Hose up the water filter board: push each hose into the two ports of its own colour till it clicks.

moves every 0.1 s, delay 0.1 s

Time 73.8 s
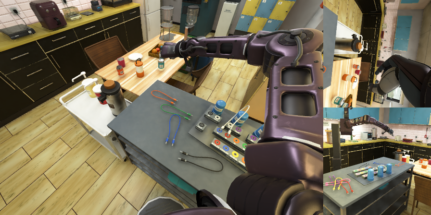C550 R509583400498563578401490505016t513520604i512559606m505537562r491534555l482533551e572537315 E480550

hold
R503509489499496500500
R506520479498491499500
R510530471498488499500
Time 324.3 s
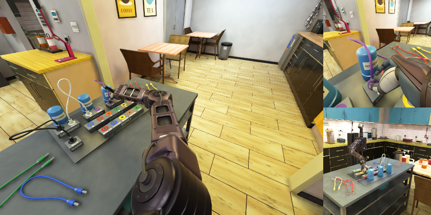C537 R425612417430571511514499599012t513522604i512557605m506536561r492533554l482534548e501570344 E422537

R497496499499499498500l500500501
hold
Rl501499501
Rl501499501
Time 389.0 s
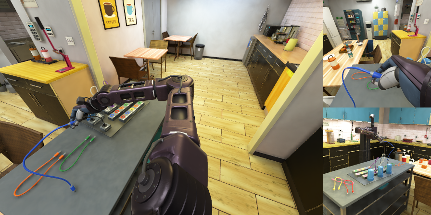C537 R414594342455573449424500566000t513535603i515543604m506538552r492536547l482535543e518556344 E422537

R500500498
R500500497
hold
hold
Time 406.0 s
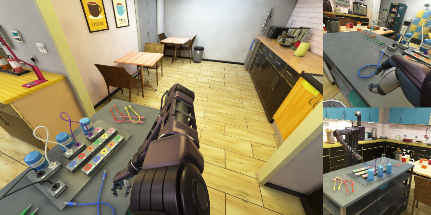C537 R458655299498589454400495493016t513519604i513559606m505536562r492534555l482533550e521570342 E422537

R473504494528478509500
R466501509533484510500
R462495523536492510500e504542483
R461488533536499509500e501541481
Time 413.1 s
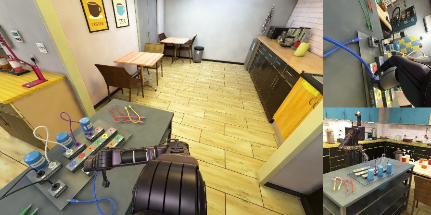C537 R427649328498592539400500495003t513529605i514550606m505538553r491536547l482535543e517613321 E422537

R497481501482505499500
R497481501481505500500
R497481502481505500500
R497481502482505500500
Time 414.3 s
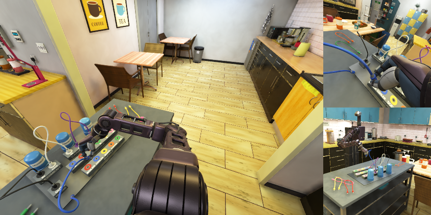C537 R424626329493592461401500517003t513529605i514550606m505538553r491536547l482535543e514601332 E422537

R497483501482504504500t503516495e501495503
R498483501482504504500e503493504
R498483501482505504500
R497482501483506504500
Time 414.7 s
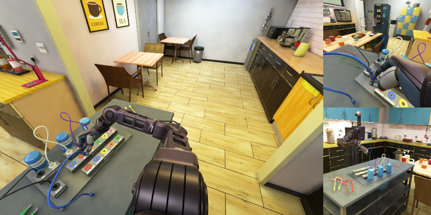C537 R422617329484575436403500524003t514529605i514550606m505538553r491536547l482535543e514600332 E422537

R496478500485507504500
R495471500488508503500
R492460499493511502500
R486454499498513501500
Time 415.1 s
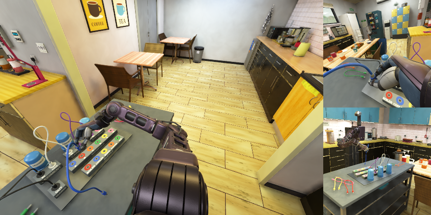C537 R420605329472562427407500536003t513529605i514550606m505538553r491536547l482535543e514600332 E422537

R473463499500514500500t502517494i502484494
R461480500500515500500t503519492i503481492
R456499501500515500500t503522491i503478491
R461515501500514500500t504524489i503476488
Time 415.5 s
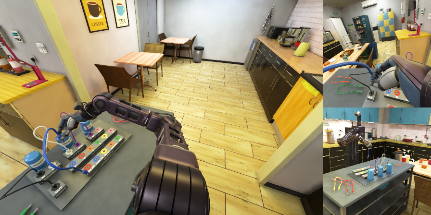C537 R405595330458563434416501555001t512530605i519550606m505538553r491536547l482535543e505594336 E422537

R474528499500513501500t505526488i500473486
R488536498500512501500t508528486i503471484
R497539498501508500500i505472486
R499540499501504500500
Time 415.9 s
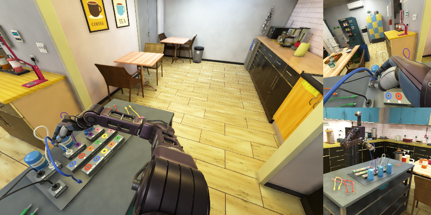C537 R398609331447562442426500567002t511529605i513550606m505538553r491536547l482535543e502602332 E422537

R497542502500502500500
R492544507
R484541516
R478538522
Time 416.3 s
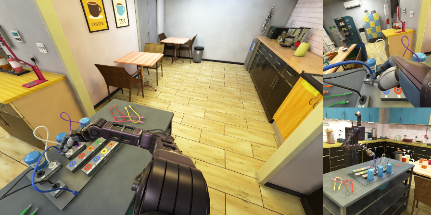C537 R394626334446562443427500568001t514530605i513550606m505538553r491536547l482535543e500608327 E422537

R478540522
R483543517
R490540509
R496534503
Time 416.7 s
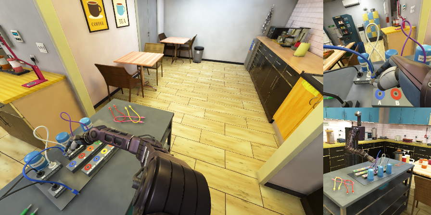C537 R387642342447562442427500568001t516530604i513550606m505538553r491536547l482535543e490610323 E422537

R499523500t501528487i506471485
R500515500
R500506500t499524489i505474487
Rt498517494i504482493l500500499
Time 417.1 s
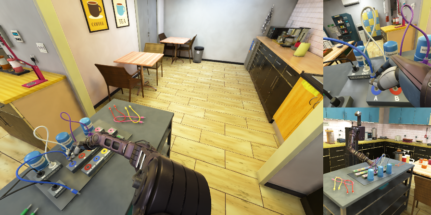C537 R387651342447562443427500568001t517530605i513550606m505538553r491536547l482535543e485613319 E422537

Rt497513495i502485494
Ri501484494
Rt502514495
Rt505515495i501485494
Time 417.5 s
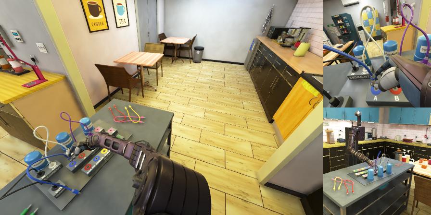C537 R387651342446562443427500568002t511529604i514550606m505538553r491536547l481535542e484613319 E422537

hold
R501498499
hold
hold
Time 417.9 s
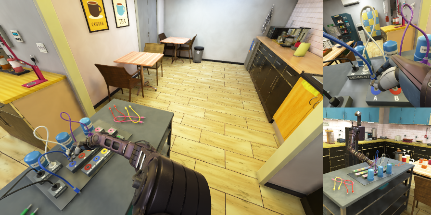C537 R387651342446562443427500569003t514528605i513550606m505538553r491536547l481535542e485613319 E422537

R500499499
hold
hold
hold
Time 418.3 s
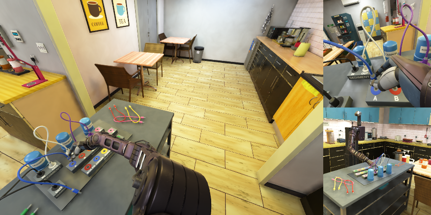C537 R387651343446562443427500568003t514528605i513550606m505538553r491536547l481535542e484613319 E422537

hold
hold
hold
hold
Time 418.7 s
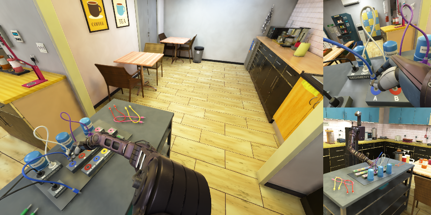C537 R387651343446562443427500568003t514528605i513550606m505538553r491536547l481535542e484613319 E422537

hold
R501501499500500501500t501516495i503486495
R501503498499500502500
R500506497498500503500
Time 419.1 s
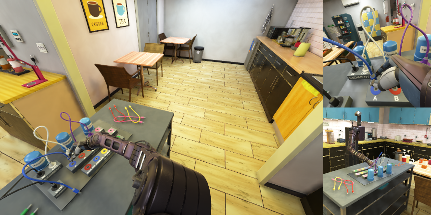C537 R387652343446562443427500568003t514528605i514550606m505538553r491536547l481535542e484613319 E422537

R500507497497500503500
R500505498497500504500
R500504498497500504500
R500503498
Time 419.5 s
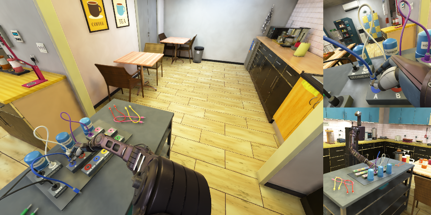C537 R387654342443556440427499568003t513529605i515550606m505538553r491536547l481535542e483614316 E422537

R500503499
R501503499
R500502499501500499500
R500503499505500495500
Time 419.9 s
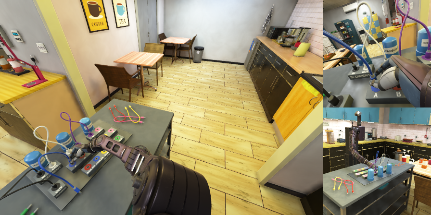C537 R387656342442555440427499568003t514529605i515550606m505538553r491536547l481535542e481615315 E422537

R499502499508500492500
R500501498506500494500
Rt500518493i501483493
Rt501521492i502480492
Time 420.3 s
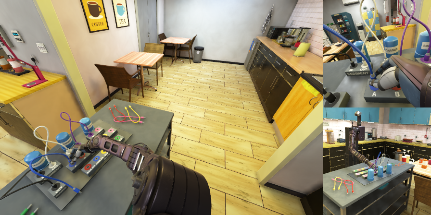C537 R386656342447564444427499568003t515529605i515550606m505538553r491536547l481535542e482614317 E422537

Rt501524490i503478490
Rt502526488i505475489
Rt502528487i506473487
Rt502529486i506472486
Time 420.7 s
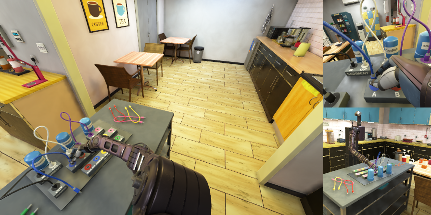C537 R386656342447564444427499568002t515530605i513550606m505538553r491536547l481535542e482614317 E422537

R501501499501500500500t502531484i507469483
R501502499t502531483i507468482
R502503499
R502506498
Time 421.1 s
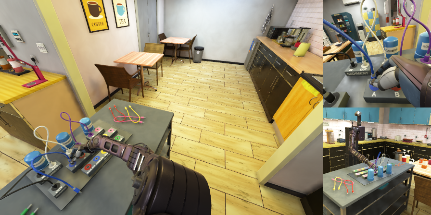C537 R386657342447564445427498568001t515530604i513550606m505538553r491536547l481535542e482614317 E422537

R502508498
R501510497
R501509498
R502510498
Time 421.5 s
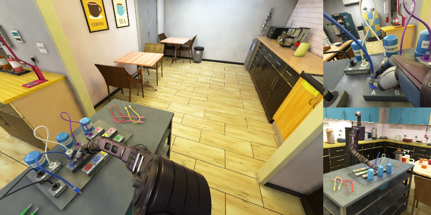C537 R386659342446564445427498569001t516531604i513550606m505538553r491536547l481535542e481614316 E422537

R502512497t500530485
R502514497
R503514497
Rt499530484
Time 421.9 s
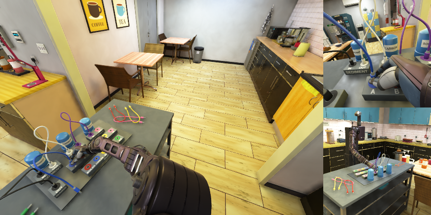C537 R386659343445563445427497569000t518531604i513550606m505538553r491536547l481535542e480614316 E422537

R502513496
hold
hold
hold
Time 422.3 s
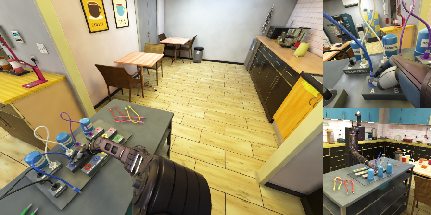C537 R386660343445563445427497569000t520531604i513551606m505538553r491536547l481535542e479615316 E422537

hold
hold
hold
R501505498500500499500t497528486
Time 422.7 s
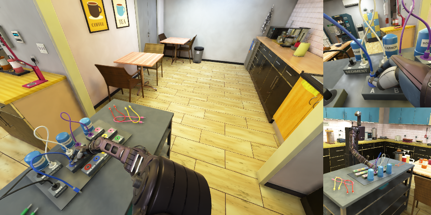C537 R386660343445563445427497569000t520531604i513551606m505538553r491536547l481535542e479615316 E422537

R501500499500500500500t497521491i504476489
R500499499t499507498i501491498
Rt501499500i500501500
Rt501498500i500504500
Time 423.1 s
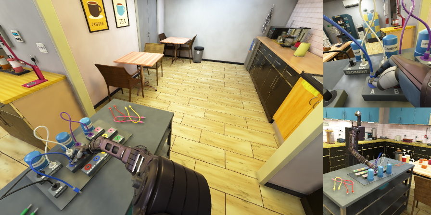C537 R387659342445563445427496569002t519530605i513551606m505538553r491536547l481535542e481615315 E422537

Rt501496499i500505499
Rt496493500i499506499m500499504r500499504l501498502
Rt494494500i499504499r500499503l501498504
Ri500501500m500499507r500498506l501498504
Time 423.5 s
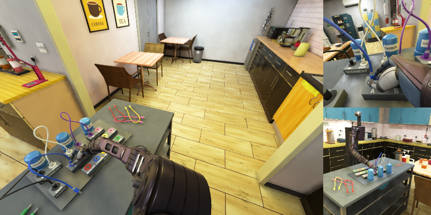C537 R387659342445563445427497569011t517524604i513557605m505537556r491535549l482534544e481615315 E422537

R501498499t496499500i500499500m500500505r500500503l500499505
R500494499502500497500m500500504r500500503
R500489498503500494500t498500500r500500502l500500503
R499486498504500493500m500500502
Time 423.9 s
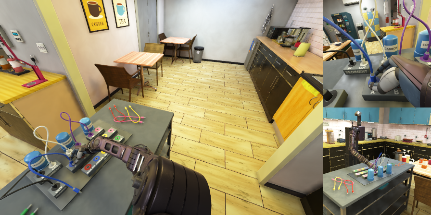C537 R387658342447566447427498569012t514522604i513557605m505536561r491535553l482533548e482614316 E422537

R500487498504500494500r500500501
R500492498503500496500r500500501
hold
hold
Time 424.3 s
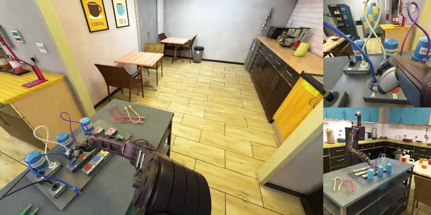C537 R387654342452572450427500569012t513522604i513557605m506536562r491534555l482533550e484612320 E422537

R500499499t500505500i500495500
hold
Ri500494500
Rt500504500i501494500
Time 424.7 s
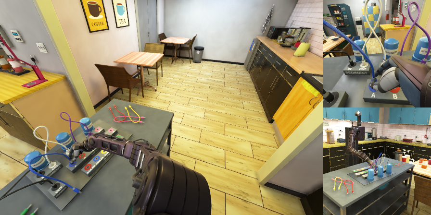C537 R387654342452572450427500569006t513526604i513553606m506536562r491534555l482533550e484612320 E422537

Rt500504500i501494500
Rt500504500i501494500
Rt500504500i500499500
Rt500503499i501495498
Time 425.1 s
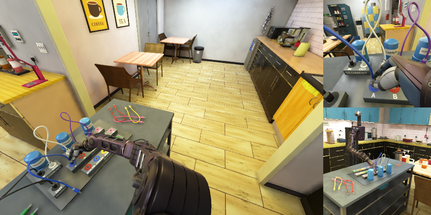C537 R386654342452572450427500569000t513529605i514548606m506536562r491534555l482533550e484612320 E422537

Rt501511496i502486495m500500498r500500499l501500499
Rt502519492i504479490m500500497r500500498l501500498
Ri504480491
R501502498t501513496i502487495m500500497r500500498l501500498
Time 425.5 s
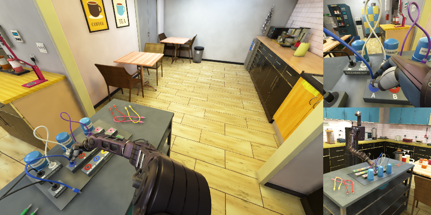C537 R387654342452572450427500569000t513531604i514545605m506536560r491534554l482533548e484612320 E422537

R502505498t500507498i501492497m500500497r500500498l501500498
R502507497r500500498
R502510497m500500498r500500498
R501512497r500501498l500501499
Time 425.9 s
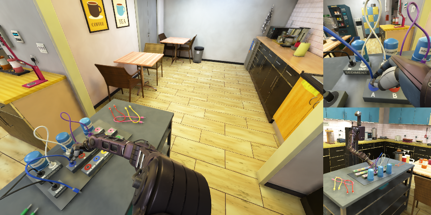C537 R386655342451572450428499569000t514531604i514546605m506536557r491534551l483533546e484612320 E422537

R502514496m500501500r500501499
Rm500500501l500501500
R501513496r500500501l500500501
Rm500500501
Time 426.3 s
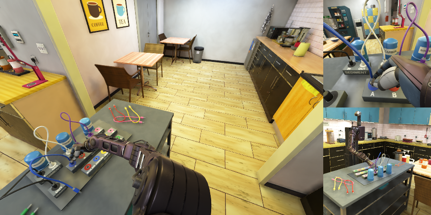C537 R386655343450571450428498569000t515530605i514545605m506537557r492535550l482534546e483612320 E422537

Rm500500501
hold
hold
hold
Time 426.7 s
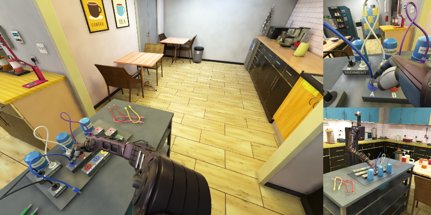C537 R386655343450571450428498569000t515530605i514545605m506537558r492535551l482533546e483612320 E422537

hold
R501506497500499499500
R501500499500500500500i501493498r500500501
R500500499t498504499i500497499m500500501l500500501
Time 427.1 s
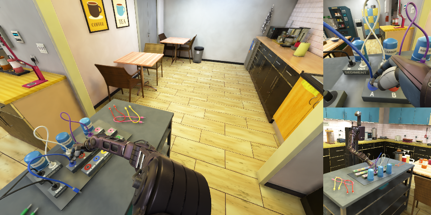C537 R387655343450571450428498569000t514530604i514545605m506537558r492535551l482533546e485612320 E422537

Rt498497500i499505500m500500503r500500502l500499502
Rt498493500i499510500m500500504l500499503
Rt498492500i499511500m500499503r500500502
Rt499493500i499510500m500500502
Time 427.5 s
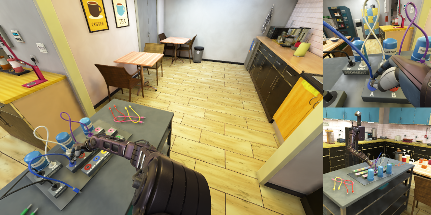C537 R387655343450571450428498569005t513526605i513551605m506537561r492535553l482533549e485612320 E422537

Rt500497500i500504500r500500501
hold
Ri500499500r500499501
R499497498500499499500
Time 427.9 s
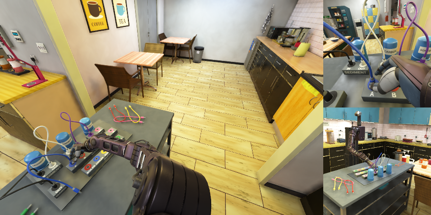C537 R387655343451571450428498569012t512522605i513557605m506536562r492535554l482532550e485612319 E422537

R498497497500499498500t500506500i500496500
Ri500496500
R500499498i500496500
Rt500505500i500495500
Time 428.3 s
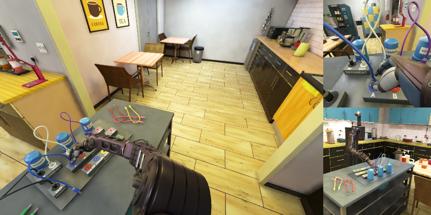C537 R387655342452572450427500569006t513526605i513554605m506536562r492534555l482532550e484612320 E422537

Rt500505500
Rt500505500i501495500
Rt500499500i501495500
hold
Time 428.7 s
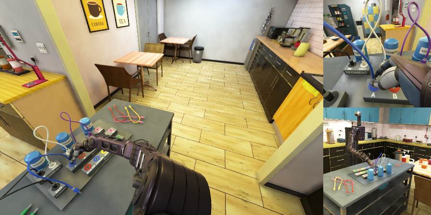C537 R387654342452572450427500569000t513530605i513549606m506536562r492534555l482532550e484612320 E422537

Rt500510497i501493497m500500499
Rm500500498r500500498l501501499
Rt501512497m500500497l501501498
R501503498t500509497i501493498r500500498
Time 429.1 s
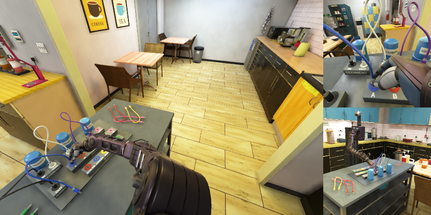C537 R387655342452572450427500569000t513532605i513548605m506537561r492534554l482533549e484612320 E422537

R501506498m500500498r500501498l500500498
R501508498m500500498
R501511497r500501498
R502514497r500500499
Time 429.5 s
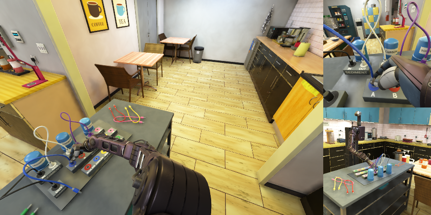C537 R386655343451571450427499569000t514532604i514548605m506537559r492535552l482533547e483612320 E422537

R502515496
R502513495
hold
R501511494
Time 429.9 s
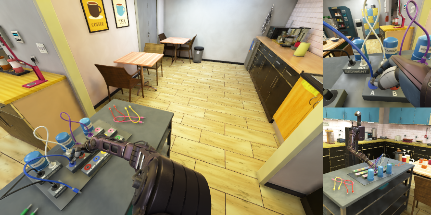C537 R387656342450571450428498569000t515533604i514549606m506537558r492535551l482533547e483613319 E422537

R499511495
R499511496
R499511498
R501511498
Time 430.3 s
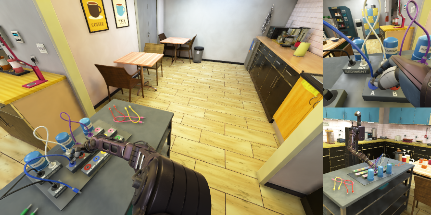C537 R386656343450571450428498569000t515532604i514548605m506537558r492535551l482533547e483613319 E422537

R502511497
R502511496
R501511495
hold
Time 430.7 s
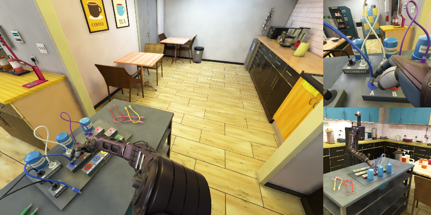C537 R386656343450571450428498569000t515532604i514548605m506537558r492535551l482533547e483613319 E422537

hold
R501507496e500499502
R501503497e502497504
R500499498
R500496499
